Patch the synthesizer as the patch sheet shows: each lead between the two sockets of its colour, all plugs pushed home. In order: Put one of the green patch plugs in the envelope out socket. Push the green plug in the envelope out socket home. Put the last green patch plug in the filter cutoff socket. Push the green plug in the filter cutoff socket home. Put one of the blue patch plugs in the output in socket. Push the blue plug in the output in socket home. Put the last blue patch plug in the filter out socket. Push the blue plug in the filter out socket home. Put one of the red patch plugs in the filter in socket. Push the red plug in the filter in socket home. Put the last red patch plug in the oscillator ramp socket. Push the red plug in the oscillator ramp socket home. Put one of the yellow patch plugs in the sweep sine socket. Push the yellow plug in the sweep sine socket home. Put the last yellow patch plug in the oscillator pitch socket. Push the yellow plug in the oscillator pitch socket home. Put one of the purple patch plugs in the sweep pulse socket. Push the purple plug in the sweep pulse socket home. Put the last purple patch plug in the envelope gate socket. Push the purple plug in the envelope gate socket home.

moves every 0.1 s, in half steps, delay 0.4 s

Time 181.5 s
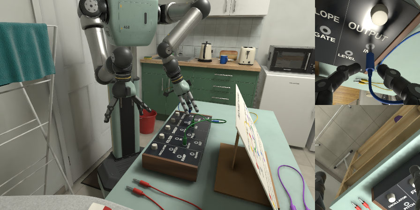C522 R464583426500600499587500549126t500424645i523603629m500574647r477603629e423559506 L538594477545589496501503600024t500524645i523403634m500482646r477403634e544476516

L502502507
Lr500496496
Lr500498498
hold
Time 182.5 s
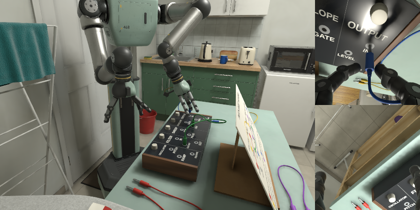C522 R464583426500600499587500549126t500424645i523603629m500574647r477603629e423559506 L539594478545589496501504600021t500520645i523398629m500482646r477402634e544476516

Lt500495500m500504500
Lt500495498m500509497
Lt500484492i500503502m500526487r500498498
Lt500474484i500506505m500540473r500501501
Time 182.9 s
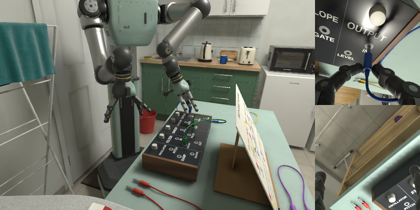C522 R464583426500600499587500549126t500424645i523603629m500574647r477603629e423559506 L538594478545589496501504600012t500515645i523398629m500486646r477402633e544476516

Lt500471482i500506505m500542470r500504503
Lt500471482i500506505m500543469r500505504
Lt500472483i500506505r500505504
Lt500472483i500507505m500542470r500505504
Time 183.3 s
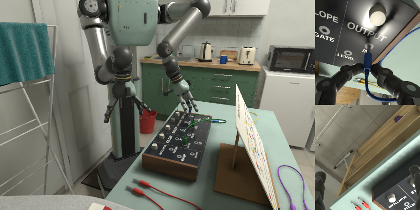C522 R464583426500600499587500549126t500424645i523603629m500574647r477603629e423559506 L538594478545589496501504600008t500513645i523400631m500487646r477403634e544476516

L498502506i500507505r500503502
L499504504
L499506502
L499510504
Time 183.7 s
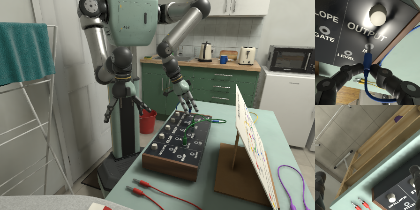C522 R464583426500600499587500549126t500424645i523603629m500574647r477603629e423559506 L538594478545589496501504600007t500512644i523406637m500488646r477408638e544476516

L496514505
L496516505
L498518506
L498522506
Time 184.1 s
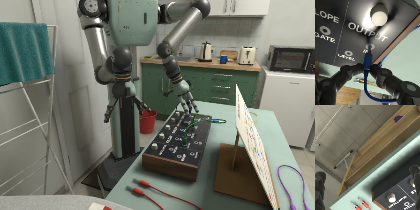C522 R464583426500600499587500549126t500424645i523603629m500574647r477603629e423559506 L538594477545589496501504600007t500512644i523412641m500487646r477413641e544476516

L498524506
L497522503
L497524503e494540498
L497528503e496548499
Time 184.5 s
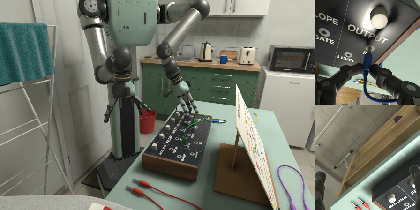C522 R464583427500600499587500549126t500424645i523603629m500574647r477603629e423559506 L538595478546589496501504600006t500511643i523412641m500487646r477413641e543478515

L498532506e494546498
L497534503e491542497
L497530503
L496524505
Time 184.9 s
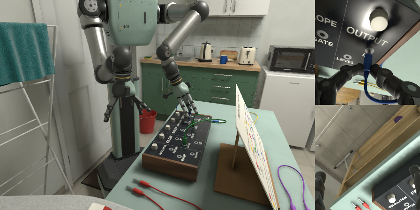C522 R463583427500600499587500549126t500424645i523603629m500574647r477603629e423559506 L538596478546589496501504600006t500512643i523412641m500488645r477413641e544480515

L496524505
hold
L497524503
hold
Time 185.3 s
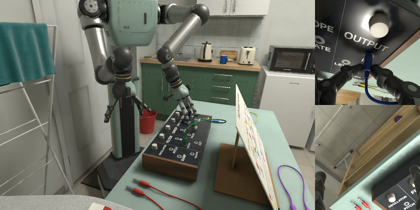C522 R464583426500600499587500549126t500424645i523603629m500574647r477603629e423560506 L538599478546589496501504600006t500512643i523412641m500488645r477413641e544483516

hold
L494514504t500473485i500499499m500539474r500497498
L494508504t500484493i500494496m500526487r500496497
L494506504t500501499i500489492m500504498r500489492
Lt500509502i500488491m500492502r500490493
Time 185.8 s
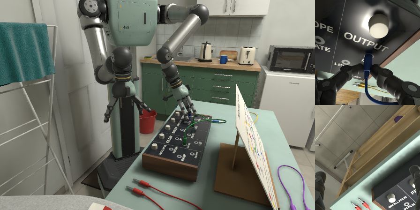C522 R464583427500600499587500549126t500424645i523603629m500574647r477603629e423560506 L538600478546589496501504600006t500512643i523412641m500488645r477413641e544484516

Lt500510501i500491492m500490501
Lt500509502i500495496m500489502r500496496
Lt500505501i500496496m500495501r500495495
Lt500501500m500499500r500494495
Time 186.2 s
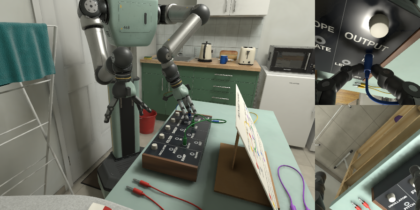C522 R464583426500600499587501549126t500424645i523603629m500574647r477603629e423560506 L538599477546589496501504600009t500515644i523405636m500488645r477409638e544483516

hold
Li500497498
L499500504m500501500
L492486506i500496497
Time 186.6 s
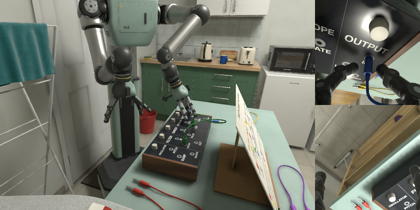C522 R464583426500600499587500549126t500424645i523603629m500574647r477603629e423560506 L537600477545589496501504600027t500523645i523400632m500478647r477402632e544484516

L483470507i500498498
L471454505
L462442506
L460428505i500498498e470456488
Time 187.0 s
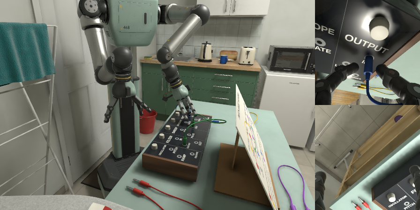C522 R464583426500600499587500549126t500424645i523603629m500574647r477603629e423560506 L537600477545589496501504600026t500522645i523399630m500479647r477397629e544483516

L465420505e467432491
L472410503e467418497
L481408506e469418504
L485406506e473422510
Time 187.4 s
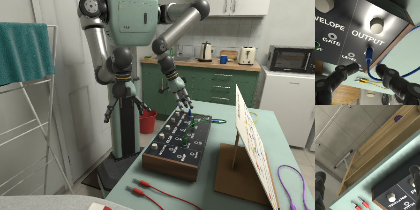C522 R464583426500600499587500549126t500424645i523603629m500574647r477603629e423560506 L531588478545589496501504600025t500522645i523400631m500480647r477397629e543478515

L485418506502502501500e480434514
L495454507506524506500e506460519
L507494511509546510500e535488521
L517514512511556510500e550504521
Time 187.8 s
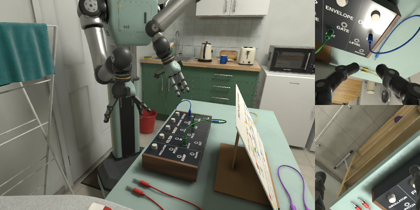C522 R464583427500600500587500549126t500424645i523603629m500574647r477603629e423559506 L526568477546589496502504600025t500522645i523399631m500480647r477397629e537457515

L517518512513558511500e562520522
L515516512516558510500e571534522
L511514510514556507500e569546520
L509516510514558507500e559546518
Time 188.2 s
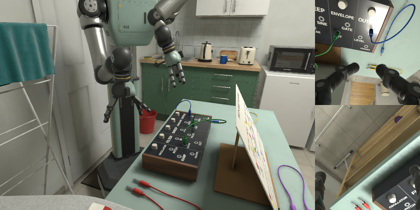C522 R463583426500600499587500549126t500424645i523603629m500574647r477603629e423559506 L526560478540591490525500597025t500522645i523399631m500480647r477397629e538444521

L511516510517558506500e547534518
L512514508516556501500e540540514
L512514508515556501500e531540509
L511516510517558500500e520532503
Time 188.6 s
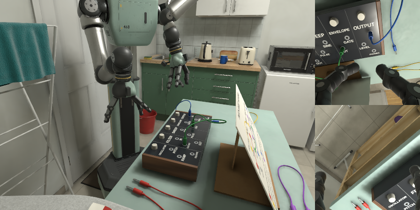C522 R464583426500600499587500549126t500424645i523603629m500574647r477603629e423559506 L529563479528595485564494577025t500522645i523399631m500480647r477397629e551446528

L510514508516558497500e511528498
L510514508515556494500e512534496
L510514508515556494500e511540493
L510514508515556493500e502534488
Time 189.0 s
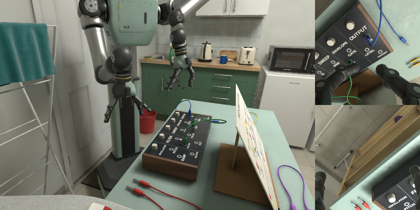C522 R464583426500600499587500549126t500424645i523603629m500574647r477603629e423559506 L533566480520597485590488542025t500522645i523399631m500480647r477397629e560450533

L511516510514556490500e504538489
L515518512514554490500e502536488
L521522514517552493500e496530486
L529526514520552492500e500538487
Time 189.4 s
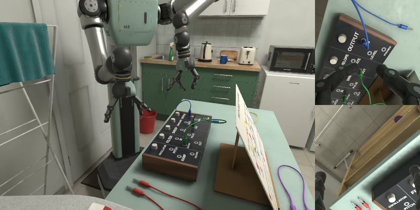C522 R464583426500600499587501549126t500424645i523603629m500574647r477603629e423559506 L536569481518598488598482498025t500522645i523399631m500480647r477397629e564454535

L534530518522550491500e496542482
L540532520525548490500e489536477
L538534519523548489500e489542477
L538534519520550484500e484544473
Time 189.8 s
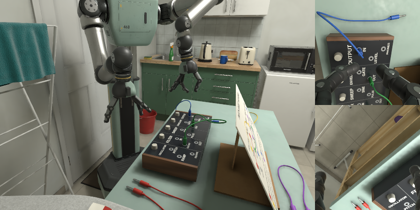C522 R464583427500600499587501549126t500424645i523603629m500574647r477603629e423559506 L540573483520598492588478457025t500522645i523399631m500480647r477397629e566457535

L537532521519550481500
L537532521517550481500e480542472
L540532520516550478500e488550479
L539534522514550477500e488544481
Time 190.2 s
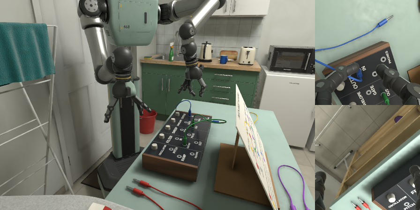C522 R464583426500600499587501549126t500424645i523603629m500574647r477603629e423559506 L549580486526596500563482425025t500522645i523399631m500480647r477397629e567463534

L536534523512550477500e490540486
L536534523509550475500e503550499
L538534524505552472500e513562506
L533530522504552472500e519562513
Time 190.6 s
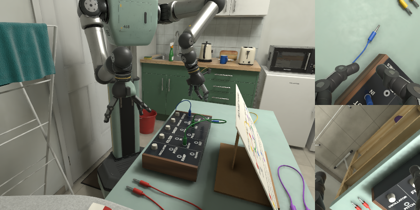C522 R464583426500600499587501549126t500424645i523603629m500574647r477603629e423559506 L559587490541591499528486405025t500522645i523399631m500480647r477397629e566468532

L523524521503552473500e521562526
L511516517504552472500e523564531
L500510513504546472500e520560528
L495504509502528482500e511536518
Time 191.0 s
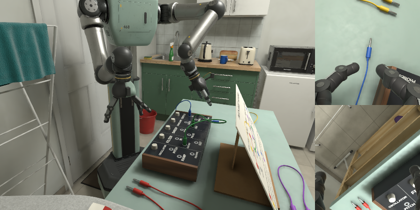C522 R464584427500600499587501549126t500424645i523603629m500574647r477603629e423559506 L568594494555583485487491401025t500522645i523399631m500480647r477397629e567476533

L493502508
hold
hold
hold
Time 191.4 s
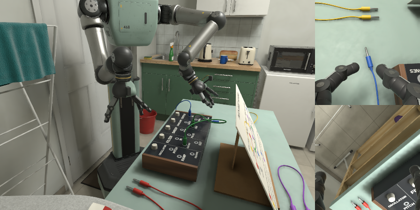C522 R464583427500600499587501549126t500424645i523603629m500574647r477603629e423559506 L571597495561572467452500412025t500522645i523399631m500480647r477397629e572489539

hold
L494498506
L494498504
hold
hold
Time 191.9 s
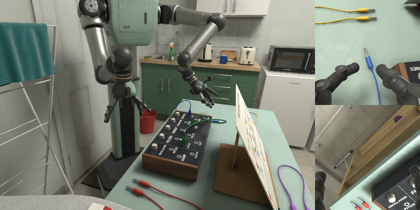C522 R464583427500600499587501549126t500424645i523603629m500574647r477603629e423559506 L571597495561571465450500413025t500522645i523399631m500480647r477397629e573491540

L494500506
hold
L497514501e499510502
L507542492501496498500e504538512
L517562487500494500500e507554523
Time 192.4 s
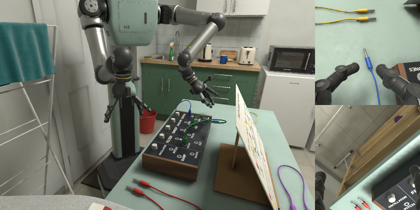C522 R464583427500600499587501549126t500424645i523603629m500574647r477603629e423559506 L571597495561571465450500413025t500522645i523399631m500480647r477397629e573490540

L518566489500494500500e501556522
L513558494500496500500e492546510
L502550501e482532492
L497540503e480522485
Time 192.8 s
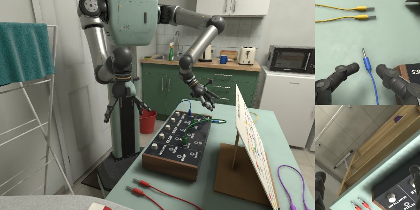C522 R464583427500600499587500549126t500424645i523603629m500574647r477603629e423559506 L572602492562571466452500412025t500522645i523399631m500480647r477397629e573494542

L493528502e482518485
L495524502e483518488
L495522502e484520490
L497516503e485516488
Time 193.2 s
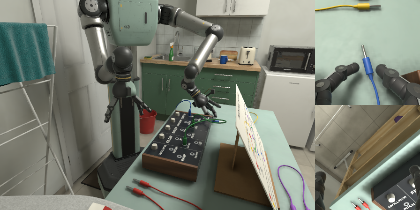C522 R464583427500600499587501549126t500424645i523603629m500574647r477603629e423559506 L576614490563571468454500411025t500522645i523399631m500480647r477397629e574505547

Lt500502501r500499499
Lr500499499
Lr500499499
Lt500503501r500499499
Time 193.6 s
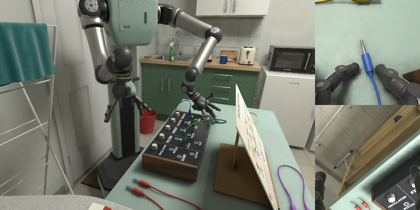C522 R464583427500600499587501549126t500424645i523603629m500574647r477603629e423559506 L576618490563570466454499411024t500521644i523399631m500480647r477397629e574508548

L496514505t500499501i500498498m500503500r500501501
Lt500496501m500505500
Lm500505500
Lt500496500m500505500
L499516508t500495500m500505500
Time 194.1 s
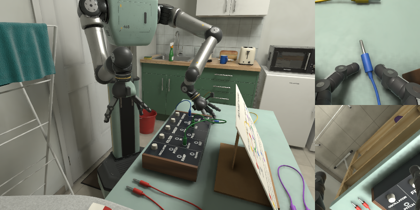C522 R464583427500600499587501549126t500424645i523603629m500574647r477603629e423559506 L575618490562570466453498412023t500520644i523399631m500480647r477396628e574508549

Lt500495500m500505500
Lt500494500m500505500
Lt500498499m500503499
Lt500495498i500499499m500508497r500503502
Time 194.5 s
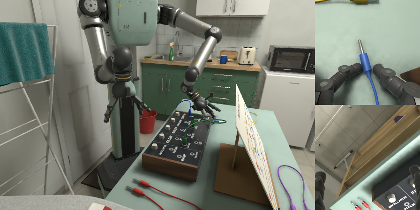C522 R464583427500600499587500549126t500424645i523603629m500574647r477603629e423559506 L575618489562570466453498412015t500517645i523400632m500484647r477396628e574508548

Lt500492496i500502502m500513494r500506505
Lt500490496i500505504m500514494r500507506
L501510511t500488495i500507505m500516492r500506505
L501494511t500488495i500507505r500506505
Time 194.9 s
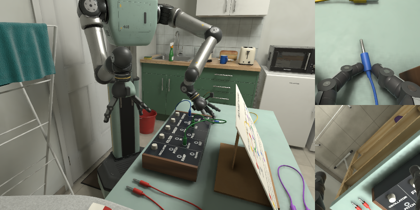C522 R464583427500600499587500549126t500424645i523603629m500574647r477603629e423559506 L575618489562570465453498412011t500515646i523400632m500487647r477396628e574508548

L499468510t500487495i500507505m500516492r500506505
L497434508t500490496i500507504m500514494r500506505
L494418506503496503500t500494498i500507504m500509497r500506505
L491418497506486513500i500504502m500508497r500507505
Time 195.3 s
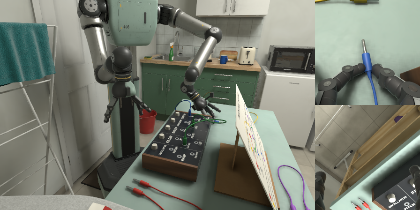C522 R464583427500600499587500549126t500424645i523603629m500574647r477603629e423559506 L575618489562570466453499412008t500516645i523405636m500489646r477398630e574508548

L486434485507476522500t500493498i500505502m500510496r500507505e491468471
L480450472508466530500t500492497i500505502m500513494r500506504e480454449
L478460465509460535500t500491497i500505502m500514493r500506503e473442438
L478462465506458538500t500490496i500504502m500516492r500504502e471444443
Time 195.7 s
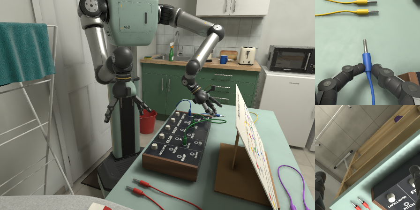C522 R464583427500600499587501549126t500424645i523603629m500574647r477603629e423559506 L575606490561572468454499411008t500515645i523414641m500489646r477405636e577504552

L478462467503458539500t500489496m500518492r500503502e476454458
L479462469499458540500m500517492r500505502e480468467
L481464470497460539500r500504502e486484480
L481468468493460540500m500518492r500502501e488500485
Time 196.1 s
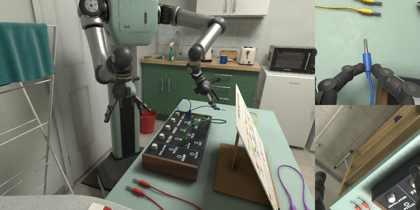C522 R464583426500600499587501549126t500424645i523603629m500574647r477603629e423559506 L572595484550585484475497403008t500514645i523419643m500489646r477413641e577493546

L475470462491462539500r500503501
L469472449491464539500
L454478437491466539500t500490496m500516492
L440478422488468540500m500518491r500502501
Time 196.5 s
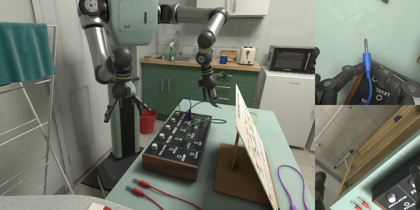C522 R464583427500600499587501549126t500424645i523603629m500574647r477603629e423559506 L568587477525597495507493400007t500514645i523422645m500489646r477419644e576483544

L428478414486470542500
L423480416484472541500
L418480419481472538500
L416478420479472537500
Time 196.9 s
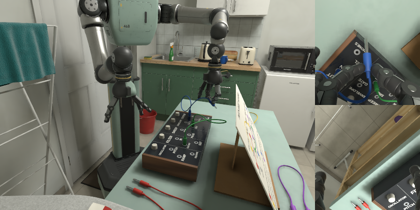C522 R464583427500600499587501549126t500424645i523603629m500574647r477603629e423558507 L562580465498600491537493407007t500514645i523422645m500489646r477422645e577484544

L414476419475474536500
L413476415471472534500t500488495m500517492
L416488424471474530500
L425510442473480522500
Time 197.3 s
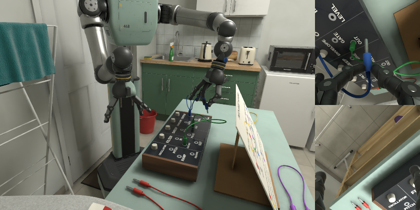C522 R464583426500600499587501549126t500424645i523603629m500574647r477603629e423558507 L550575443474593475561496421007t500514645i523422645m500489646r477423645e572490539

L435538463480488516500
L446564490489498509500
L453570507
L451556513495508502500t500490496i500501500m500515493
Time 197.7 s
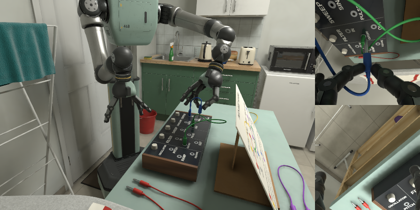C522 R464583427500600499587501549126t500424645i523603629m500574647r477603629e423558507 L539570422462578450580500440007t500514645i523422645m500489646r477423645e569500538

L449528514t500494498m500510496
L445502513t500495498i500499500m500508497r500499499
L441488511i500497499r500497499
Li500496499r500496498
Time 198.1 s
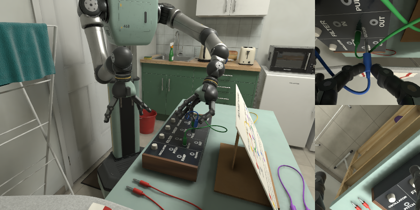C522 R464583426500600499587501549126t500424645i523603629m500574647r477603629e423558507 L536583415463571440585501448007t500514645i523422645m500489646r477423645e563511538

Li500497499
L439482511
hold
L437480512
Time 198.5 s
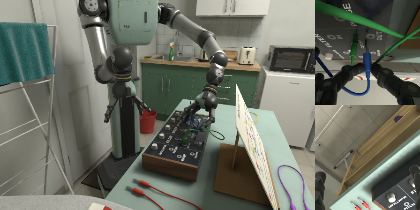C522 R464583427500600499587501549126t500424645i523603629m500574647r477603629e423558507 L537589416464570439586500449008t500514645i523421645m500488647r477422645e562514538

L433480511
L435480511i500499499r500499499
hold
hold
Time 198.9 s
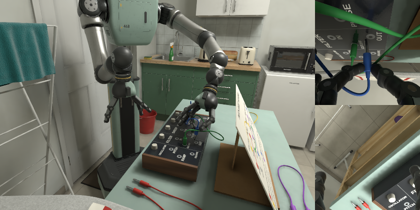C522 R464583426500600499587501549126t500424645i523603629m500574647r477603629e423558507 L537590416464571439586500449008t500514645i523418644m500488647r477419644e562514538

hold
L447486507496512494500
L452490504492510487500
L452490504493510489500
